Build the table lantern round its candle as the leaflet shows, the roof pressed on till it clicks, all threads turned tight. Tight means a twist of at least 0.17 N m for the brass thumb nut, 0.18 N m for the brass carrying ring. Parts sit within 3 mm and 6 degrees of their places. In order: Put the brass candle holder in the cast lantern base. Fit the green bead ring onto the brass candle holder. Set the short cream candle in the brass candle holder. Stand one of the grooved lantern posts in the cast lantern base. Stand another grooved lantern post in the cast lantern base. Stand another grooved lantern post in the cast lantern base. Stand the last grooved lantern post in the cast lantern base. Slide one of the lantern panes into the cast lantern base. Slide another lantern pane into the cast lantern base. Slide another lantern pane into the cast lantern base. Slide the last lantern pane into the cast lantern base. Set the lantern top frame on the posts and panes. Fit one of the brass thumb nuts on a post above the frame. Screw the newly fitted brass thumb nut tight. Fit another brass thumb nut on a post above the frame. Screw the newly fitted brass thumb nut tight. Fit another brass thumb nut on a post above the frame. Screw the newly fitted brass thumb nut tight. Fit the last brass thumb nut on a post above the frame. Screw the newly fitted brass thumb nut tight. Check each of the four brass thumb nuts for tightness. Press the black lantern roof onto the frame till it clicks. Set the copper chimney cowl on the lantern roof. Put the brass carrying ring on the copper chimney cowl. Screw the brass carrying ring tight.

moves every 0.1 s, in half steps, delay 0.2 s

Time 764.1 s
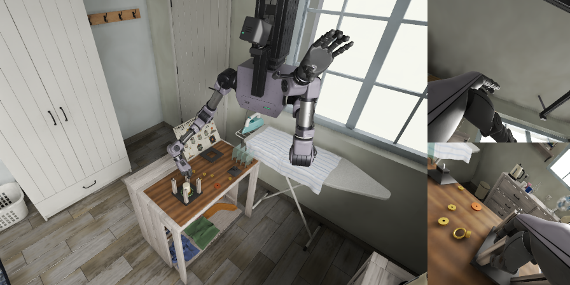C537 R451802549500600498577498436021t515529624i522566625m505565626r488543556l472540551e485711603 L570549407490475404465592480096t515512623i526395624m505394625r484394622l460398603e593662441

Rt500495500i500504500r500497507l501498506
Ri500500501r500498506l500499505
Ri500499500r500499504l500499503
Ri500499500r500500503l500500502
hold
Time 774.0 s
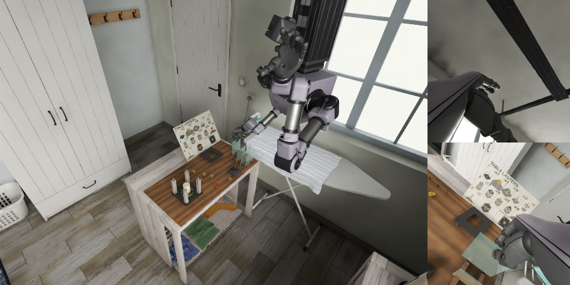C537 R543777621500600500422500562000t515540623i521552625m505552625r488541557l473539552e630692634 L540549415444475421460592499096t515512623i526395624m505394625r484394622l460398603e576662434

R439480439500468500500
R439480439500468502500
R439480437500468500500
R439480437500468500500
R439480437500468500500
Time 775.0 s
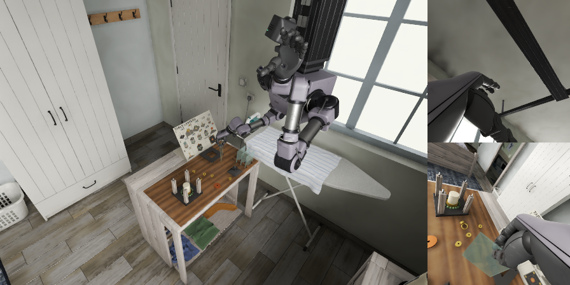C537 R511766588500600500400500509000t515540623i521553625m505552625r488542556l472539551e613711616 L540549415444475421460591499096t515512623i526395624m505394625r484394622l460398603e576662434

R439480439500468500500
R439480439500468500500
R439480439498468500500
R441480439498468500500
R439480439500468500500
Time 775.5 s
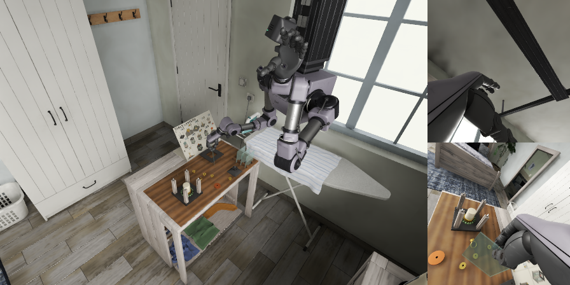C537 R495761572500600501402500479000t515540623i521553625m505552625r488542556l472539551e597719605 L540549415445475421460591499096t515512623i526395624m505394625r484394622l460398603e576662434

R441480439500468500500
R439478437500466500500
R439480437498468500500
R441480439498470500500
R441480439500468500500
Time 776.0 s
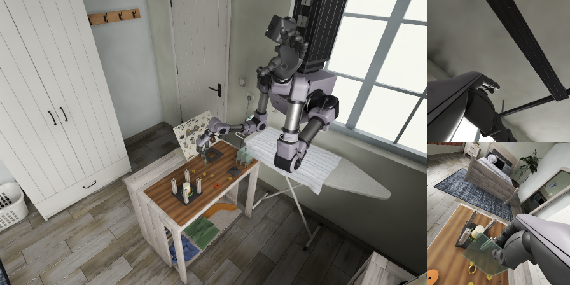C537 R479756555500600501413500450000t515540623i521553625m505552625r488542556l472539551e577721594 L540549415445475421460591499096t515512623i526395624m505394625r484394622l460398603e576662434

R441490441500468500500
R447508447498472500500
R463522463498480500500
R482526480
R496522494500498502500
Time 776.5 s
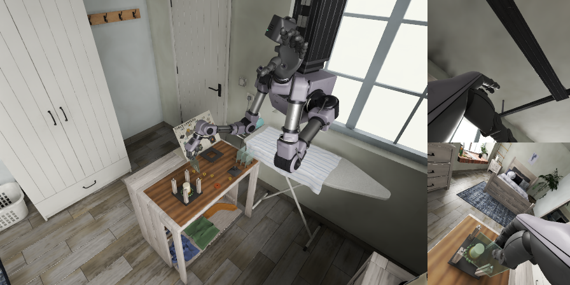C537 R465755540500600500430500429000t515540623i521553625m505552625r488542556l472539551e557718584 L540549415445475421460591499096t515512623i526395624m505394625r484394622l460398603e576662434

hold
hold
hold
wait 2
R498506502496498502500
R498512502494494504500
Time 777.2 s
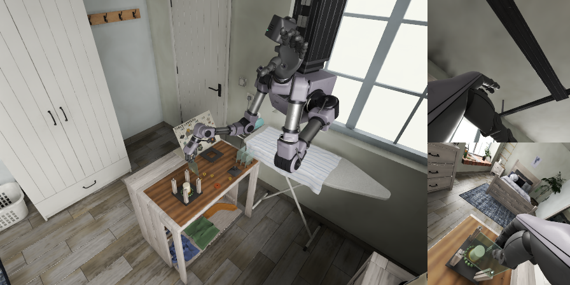C537 R463758538500600500432500427000t515540623i521553625m505552625r488542556l472539551e555717582 L540549415444475421460592499096t515512623i526395624m505394625r484394622l460398603e576662434

R498516504492490506500i498481491r500501500l500501499
R496518504490490506500
R498516504492494506500
R498512502494496504500
R500506500
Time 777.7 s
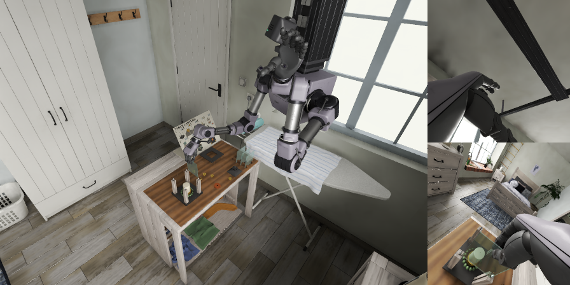C537 R463761539496600495436493423000t515540623i521552625m505552624r488543556l472540551e555717586 L540549415444475421460592499096t515512623i526395624m505394625r484394622l460398603e576662434

hold
hold
hold
hold
R500502500
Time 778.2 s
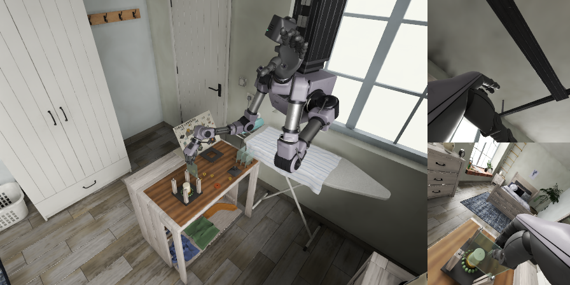C537 R462763539494600492437490423000t515540623i521552625m505552624r488543556l472540550e555717588 L540549415444475421460592499096t515512623i526395624m505394625r484394622l460398603e576662434

hold
R498502498
R498504498
R500506500
R502506500
R500506500
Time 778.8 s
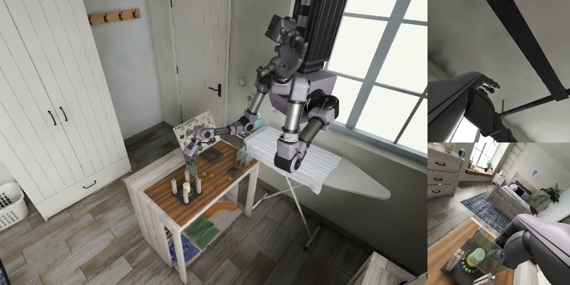C537 R462764539494600492437490423000t515540623i521552625m505552624r488543556l472540550e555717588 L540549415444475421460591499096t515512623i526395624m505394625r484394622l460398603e576662434

R500504500
R500502500
hold
hold
hold
R498508500
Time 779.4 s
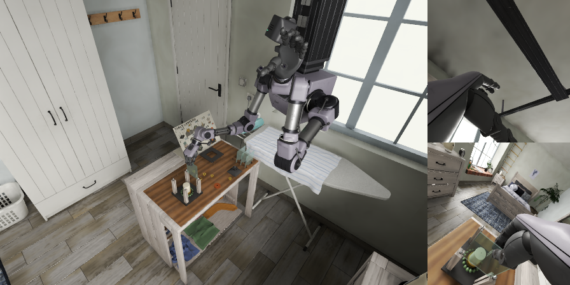C537 R462765539494600492437490423000t515540623i521552625m505552624r488543556l472540550e555717588 L540549415444475421460592499096t515512623i526395624m505394625r484394622l460398603e576662434

R498518500
R500532500
R500546500
R500558500
R500564500
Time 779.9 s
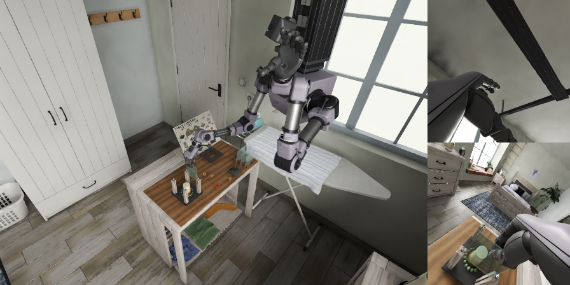C537 R462771539495600492437490423000t515540623i521552625m505552624r488543556l472540550e555717587 L540549415444475421460592499096t515512623i526395624m505394625r484394622l460398603e576662434

R500568500
R500568502
R500558502
R502544500
R502530500500502500500
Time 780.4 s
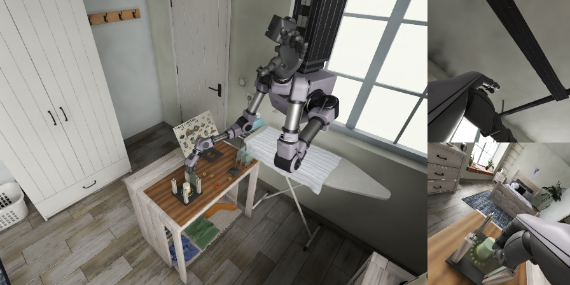C537 R462788539495600492437490423000t515540623i521552625m505552624r488543556l472540550e552716585 L540549415444475421460591499096t515512623i526395624m505394625r484394622l460398603e576662434

R500520500
R498514500
R500512500
R500508500
R500502500
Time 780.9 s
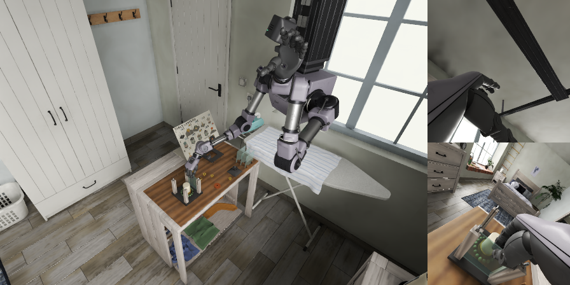C537 R462795539495600492437490423000t515540623i521552625m505552624r488543556l472540550e549715583 L540549415444475421460591499096t515512623i526395624m505394625r484394622l460398603e576662434

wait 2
Rt502515494i499490495m500493496
Rt501500500i500499500m500499500
Rt500499500i500501500m500501500
hold
Rt500500499i500501500m500501500
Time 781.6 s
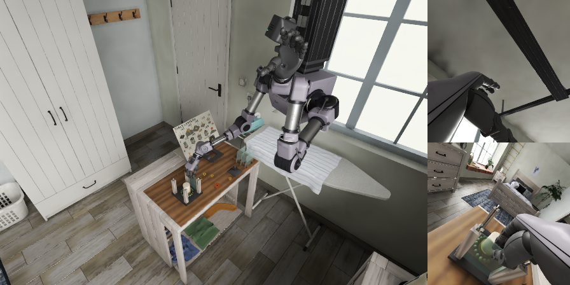C537 R462795539495600492437490423000t516539623i521553626m505552625r488543556l472540550e548715583 L540549415444475421460591499096t515512623i526395624m505394625r484394622l460398603e576662434

Ri500501500m500501500
Rt500496500i501505500m500505500
Rt499492501i501510500m500510500r500498504l500499504
Rt499492501i501507500m500508500r500497506l500499505
Rt500496501r500497507l500499505
Rt500500501r500499506l500499504
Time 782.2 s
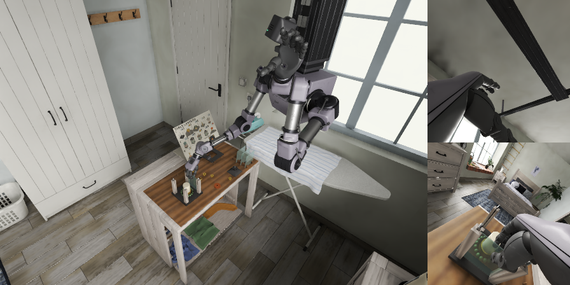C537 R462795539495600492437490423012t515533623i522561625m505560625r488542558l472540552e548715583 L540549415444475421460592499096t515512623i526395624m505394625r484394622l460398603e576662434

Rr500500504l500499504
Rt500501500l500499503
Rr500500501l500499502
R500494500
R500482500
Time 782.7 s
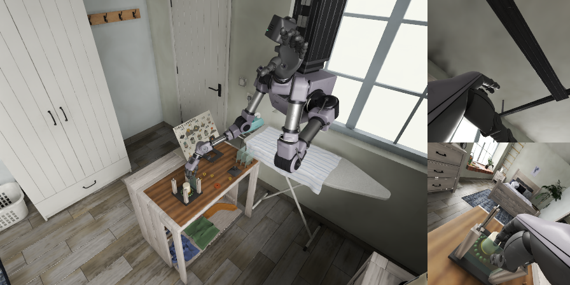C537 R462795539495600492437490423016t515532624i522563626m505563625r489540565l473538559e548715583 L540549415444475421460591499096t515512623i526395624m505394625r484394622l460398603e576662434

R500462500
R500442502
R514426512500506500500
R539422531500518498500
R565442553502532498500
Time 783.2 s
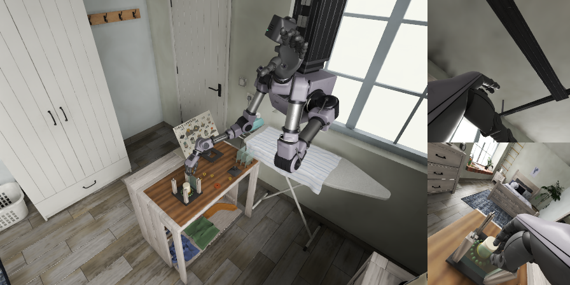C537 R462785539494600492436490423016t515531624i522563626m505563625r489540566l473538559e552716585 L540549415444475421460591499096t515512623i526395624m505394625r484394622l460398603e576662434

R583472571502542498500
R593498574502546498500
R599504580502550498500
R599508580502550498500
R595508578502548498500
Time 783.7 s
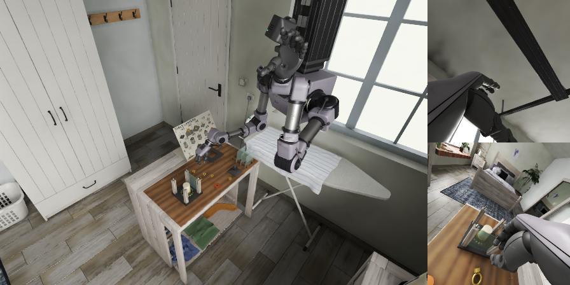C537 R482776555494600495415492449016t515531624i522563626m505563625r489540566l473538559e577721596 L540549415444475421460592499096t515512623i526395624m505394625r484394622l460398603e576662434

R597508580502548496500
R599508580502550496500
R597508580502550498500
R597508580502548498500
R597508582500548496500
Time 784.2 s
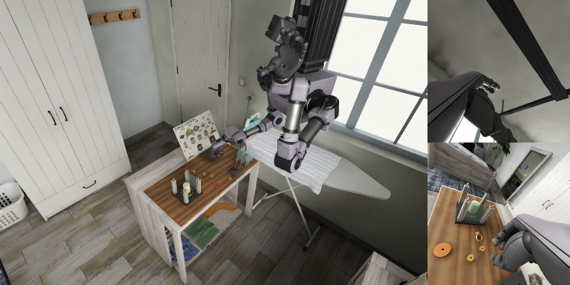C537 R507777577495600499401495490016t515531624i522563626m505563625r489540566l473538559e607716605 L540549415444475421460592499096t515512623i526395624m505394625r484394622l460398603e576662434

R595508580500548496500
R595508578502548496500
R599508580502550496500
R597508580500550498500
R595508582500550498500
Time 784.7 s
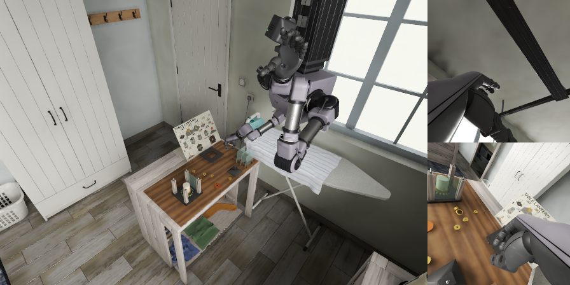C537 R532778598498600501406498534016t515531624i522563626m505563625r489540566l473538559e627704614 L540549415444475421460592499096t515512623i526395624m505394625r484394622l460398603e576662434

R583516571500542498500
R569530557500534498500
R547538539500524498500
R520534518500512498500
R506524504
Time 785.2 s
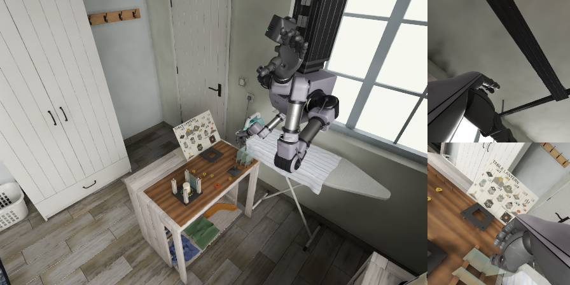C537 R554783616500600501425499567016t515531624i522563626m505563625r489540566l473538559e638692622 L540549415444475421460592499096t515512623i526395624m505394625r484394622l460398603e576662434

hold
hold
hold
hold
hold
R498512500
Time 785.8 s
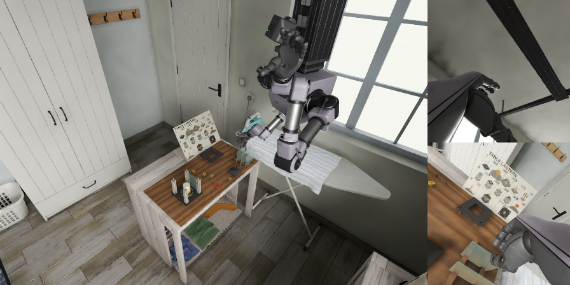C537 R556787618500600501427500569016t515531624i522563626m505563625r489540566l473538559e637693622 L540549415444475421460591499096t515512623i526395624m505394625r484394622l460398603e576662434

R496524500
R496536500
R498546500498500500500
R500540500
R500526500
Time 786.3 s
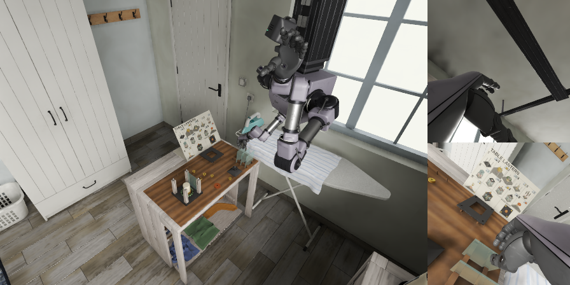C537 R555793618500600500427500569016t515531624i522563626m505563625r489540566l473538559e635695622 L540549415444475421460592499096t515512623i526395624m505394625r484394622l460398603e576662434

R500510500
hold
R500500502
hold
hold
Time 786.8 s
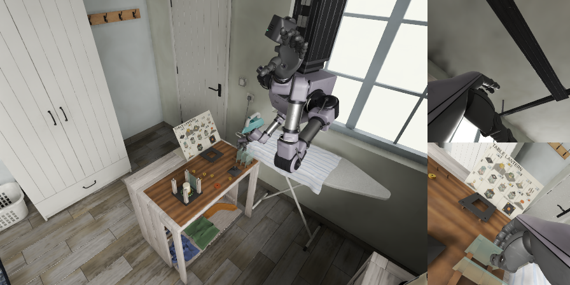C537 R555798618500600500428500569016t515531624i522563626m505563625r489540566l473538559e632698621 L540549415444475421460591499096t515512623i526395624m505394625r484394622l460398603e576662434

hold
Rt500503500i500496500m500497500
Rt500504500i499494500m500496500
Rt500504500m500496500
Rt500504500i499494499m500495500
Rt500504500i499494500m500496500
Rt500504500m500495500
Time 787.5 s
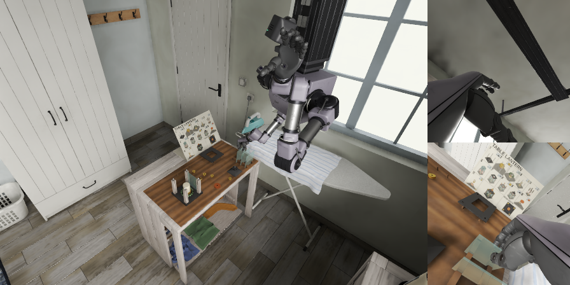C537 R555798618500600500427501569009t515535624i521558626m505559625r489540566l473538559e632698621 L540549415444475421460592499096t515512623i526395624m505394625r484394622l460398603e576662434

Rt500504500i500496500m500495500
Rt500499500i500499499m500495500
Rt501512496i499492497m500496498r500500499l500500499
Rt503525489i499486494m500491494r500500497l500500497
Rt505535482i498482492m500487491
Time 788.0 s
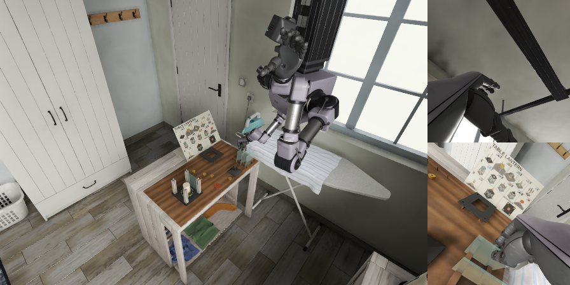C537 R555798618500600500427501569001t515537625i521553626m505553626r489540566l473538559e632698621 L540549415444475421460591499096t515512623i526395624m505394625r484394622l460398603e576662434

Rr500500497
R500494500i498481491m500486492r500500497l500500498
R500482500l500500498
R502460500r500500497l500500498
R500436498r500501497l500501498
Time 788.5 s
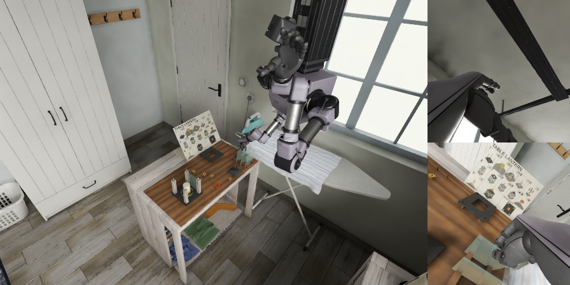C537 R555798618500600500427500569000t515540624i521552626m505552624r489540562l473538556e632697621 L540549415444475421460592499096t515512623i526395624m505394625r484394622l460398603e576662434

R500420500
R500412500r500501498l500501498
R500408500
R500410498
R498410498r500501499l500501499
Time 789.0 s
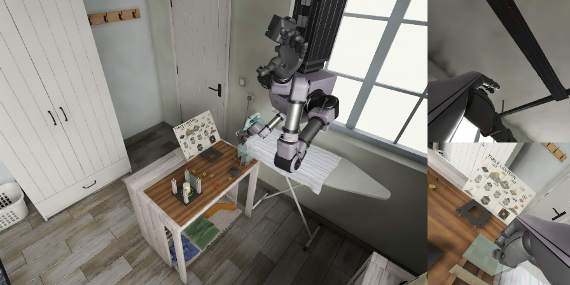C537 R555781618500600500427501569000t515540624i521552626m505552625r488541558l473539553e639690623 L540549415444475421460591499096t515512623i526395624m505394625r484394622l460398603e576662434

R500414500
R500430500
R500450500
R500472500
hold
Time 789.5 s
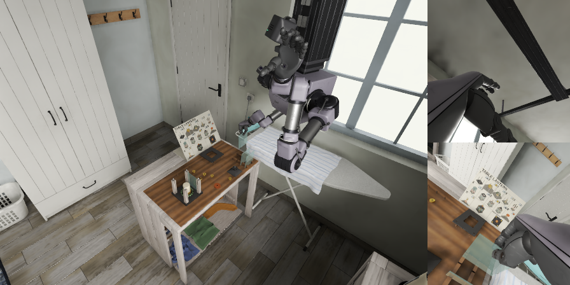C537 R555758618500600500427501569000t515540624i521552626m505552625r488542556l472540552e646681624 L540549415444475421460592499096t515512623i526395624m505394625r484394622l460398603e576662434

hold
hold
hold
B501500500
B505505500
B513514499
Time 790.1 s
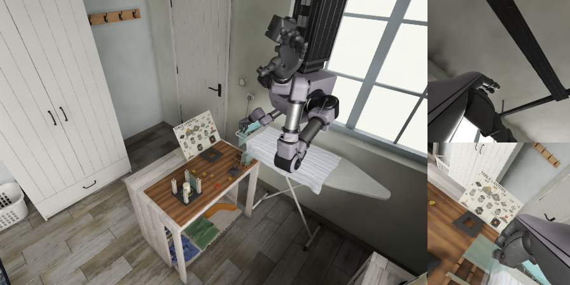C537 R555755618500600500427501569000t515540624i521552626m505552625r488542556l472540552e647679624 L540549415444475421460592499096t515512623i526395624m505394625r484394622l460398603e576662434

B522525498
B530534497
B536541497
B540545497
B542547497
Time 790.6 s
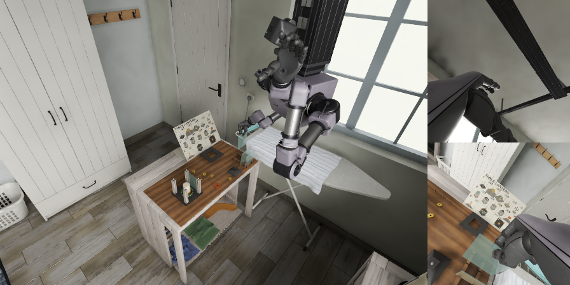C537 R553755606500600500428501569000t515540624i521552626m505552625r488542556l472540552e644679612 L536549403444475421460591499096t515512623i526395624m505394625r484394622l460398603e572662422

B542546496
B540544496
B534538497
B527531498
B518520499
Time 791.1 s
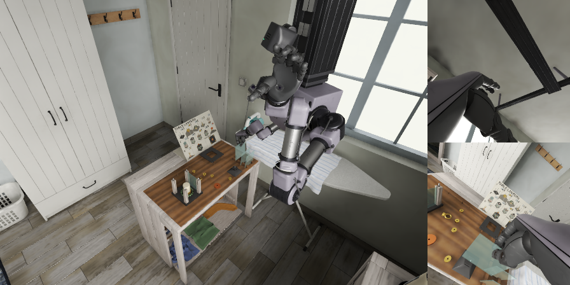C537 R545755575500600499429501570000t515540624i521552626m505552625r488542556l472540552e637679580 L526548373443475422460591500096t515512623i526395624m505394625r484394622l460398603e563662391

R500498504 B510510499
hold
hold
hold
hold
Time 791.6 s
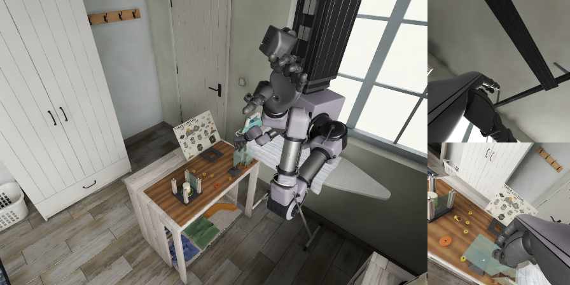C537 R542755563500600500429501571000t515540624i521552626m505552625r488542556l472540552e634679567 L522549360443475422460591500096t515512623i526395624m505394625r484394622l460398603e559662379

hold
R498500500
R490498494
R478498486
R458498475
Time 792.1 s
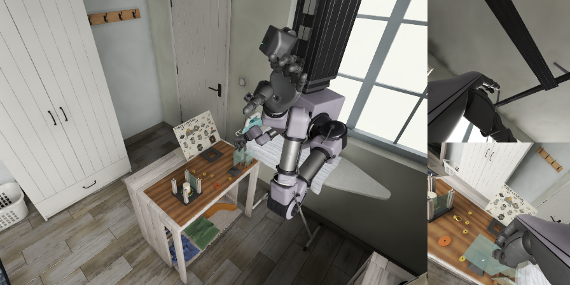C537 R542755563500600500429501570000t515540624i521552626m505552625r488542556l472540552e634680568 L522549361443475422460592500096t515512623i526395624m505394625r484394622l460398603e559662379

R441496467
R427496459
R425496457
R425496457500498500500
R427494457t506532483i498479490r500501499l500501499
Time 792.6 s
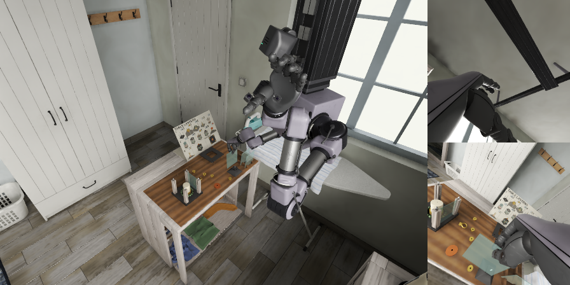C537 R528754555500600499429501571000t515540624i521552626m505552625r488542556l472540552e626693560 L522549361443475422460591500096t515512623i526395624m505394625r484394622l460398603e559662379

R425494457
R425496457
R425496457
R425494457
R425494457
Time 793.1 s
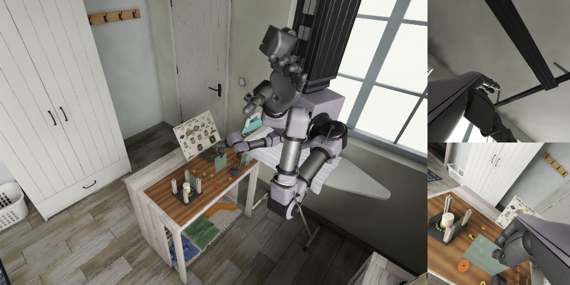C537 R508753543500600500428501570000t515540624i521552626m505552625r488543555l472541551e607710548 L522549361443475422460591500096t515512623i526395624m505394625r484394622l460398603e559662379

R425496457500498500500
R423496455
R425494457
R425494457
R425496457
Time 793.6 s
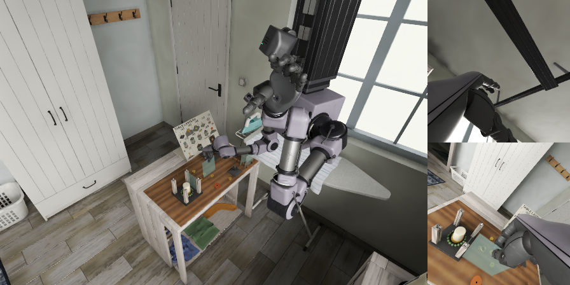C537 R488752532501600500428501569000t515540624i521552626m505552625r488543555l472541551e585719537 L522549361443475422460591500096t515512623i526395624m505394625r484394622l460398603e559662379

R425496457500498502500
R427498457
R435512463
R447528471
R468534483
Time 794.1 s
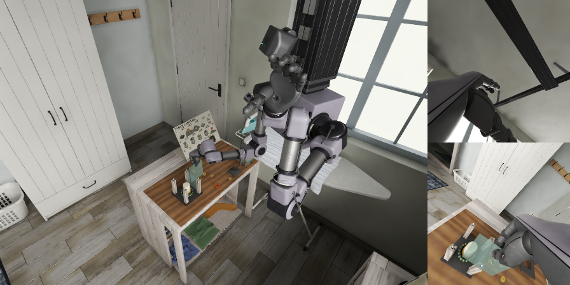C537 R468751520500600500427500569000t515540624i521552626m505552625r488543555l472541551e565721527 L522549361443475422460591500096t515512623i526395624m505394625r484394622l460398603e559662379

R488528492
R500516498
R502506500
hold
hold
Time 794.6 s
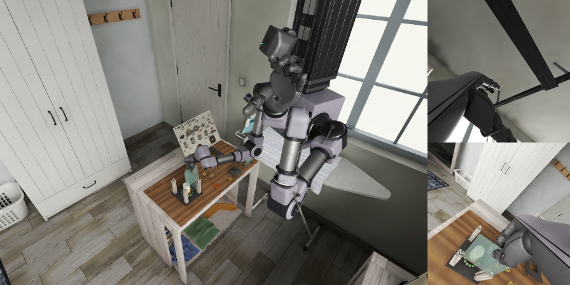C537 R463758517500600500427500569000t515540624i521552626m505552625r488543555l472541551e558720525 L522549361443475422460592500096t515512623i526395624m505394625r484394622l460398603e559662379

hold
R500504500502500504500
R500510502504498506500
R500518502504496510500
R500520502504496510500
R502518502504498508500t507531484
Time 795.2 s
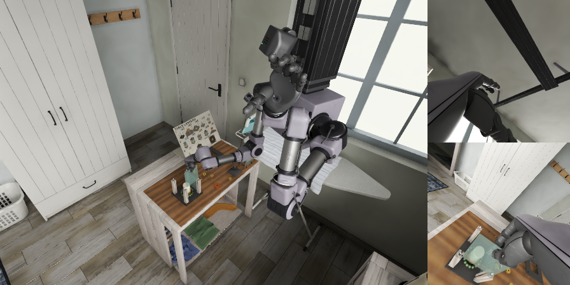C537 R463759517498600501427498568000t515540624i521552626m505552625r488543555l472541551e560720525 L522549361443475422460592500096t515512623i526395624m505394625r484394622l460398603e559662379

R500512500
hold
hold
hold
R502502502498498502500
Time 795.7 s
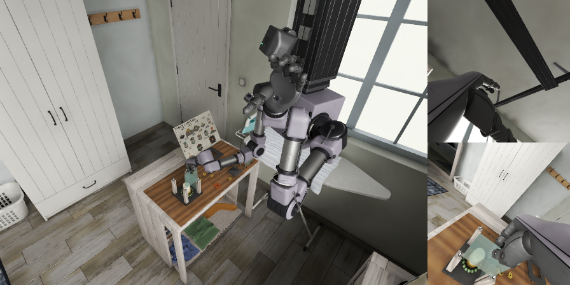C537 R462763518492600504426492567000t516540624i521552626m505552624r488543555l472541551e562720525 L522549361443475422460592500096t515512623i526395624m505394625r484394622l460398603e559662379

R502502502498494502500
R502504502
R500504500
R500506500
R500506500
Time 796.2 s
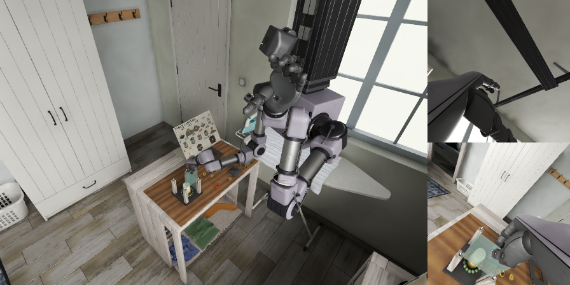C537 R463764518491600503424492565000t516540624i521552626m505552624r488543555l472541551e563720526 L522549361443475422460592500096t515512623i526395624m505394625r484394622l460398603e559662379

R500506500
R500504500
hold
R500502500
Rt505531484m500487492
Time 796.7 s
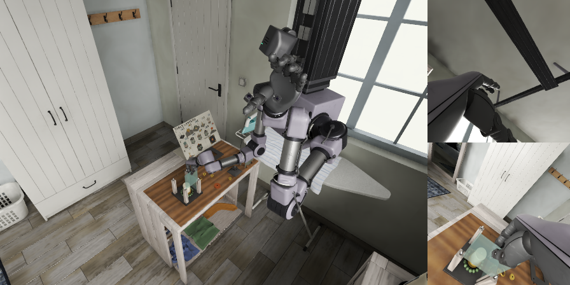C537 R463765518491600503425492565000t516540624i521552626m505552624r488543555l472541551e563721527 L522549361443475422460592500096t515512623i526395624m505394625r484394622l460398603e559662379

hold
hold
R500506500
R500516500
R500532500
